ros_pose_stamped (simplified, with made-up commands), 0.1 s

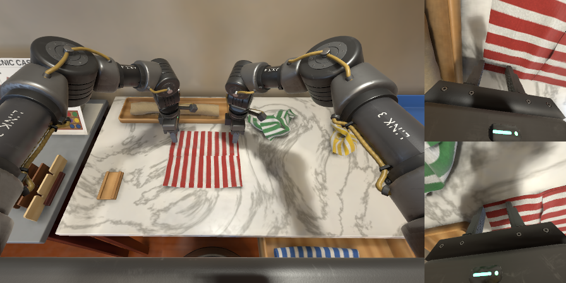R 604 -91 834, 0 0 -100, -100 2 0, 46. L 607 151 834, 0 0 -100, -100 2 0, 46. Base. Head 0 54. Camera 121 0 1462, 58 0 -81, 0 -100 0
right_pose: {position: {x: 0.6042, y: -0.0908, z: 0.8336}, orientation: {x: -0.701, y: 0.713, z: 0.001, w: 0.002}}
right_gripper: {position: 0.0458}
left_pose: {position: {x: 0.6074, y: 0.1505, z: 0.8337}, orientation: {x: -0.701, y: 0.713, z: -0.002, w: 0.001}}
left_gripper: {position: 0.0462}
base: {forward: 0.0000, left: 0.0000, turn_left: 0.000}
head: {pan: 0.001, tilt: 0.950}

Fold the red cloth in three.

right_pose: {position: {x: 0.6044, y: -0.0908, z: 0.8303}, orientation: {x: -0.701, y: 0.713, z: 0.002, w: 0.001}}
left_pose: {position: {x: 0.6076, y: 0.1505, z: 0.8304}, orientation: {x: -0.701, y: 0.713, z: -0.001, w: 0.001}}
left_gripper: {position: 0.0464}
base: {forward: 0.0000, left: 0.0000, turn_left: 0.001}
head: {pan: 0.004, tilt: 0.950}
